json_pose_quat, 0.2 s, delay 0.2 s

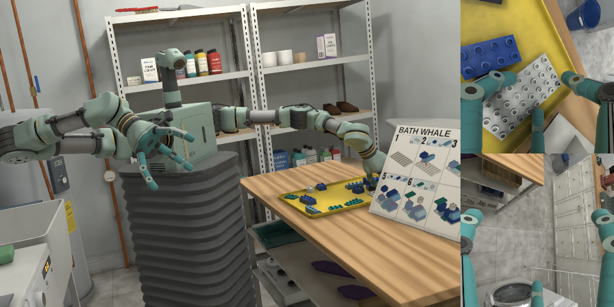R 338 -432 306, 78 1 -62, 29 -90 34, 142, tips 0 -82 147, 71 41 147, -71 41 147. L 711 292 34, 36 36 -86, 62 60 51, 64, tips 0 43 147, 34 -19 147, -34 -19 148. Base. Camera 943 -1197 501, -50 85 -19, 87 48 -13
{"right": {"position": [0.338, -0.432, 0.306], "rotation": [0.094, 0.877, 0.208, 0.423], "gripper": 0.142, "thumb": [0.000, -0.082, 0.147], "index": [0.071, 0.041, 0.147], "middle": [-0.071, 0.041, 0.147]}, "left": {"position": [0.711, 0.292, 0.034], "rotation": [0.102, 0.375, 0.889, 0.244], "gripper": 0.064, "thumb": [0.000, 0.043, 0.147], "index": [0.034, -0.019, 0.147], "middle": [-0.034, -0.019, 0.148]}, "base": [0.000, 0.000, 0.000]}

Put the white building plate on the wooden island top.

{"right": {"rotation": [0.095, 0.877, 0.208, 0.423]}, "left": {"position": [0.704, 0.297, 0.071], "rotation": [0.103, 0.382, 0.885, 0.244], "gripper": 0.050, "index": [0.024, -0.018, 0.145], "middle": [-0.023, -0.017, 0.145]}}
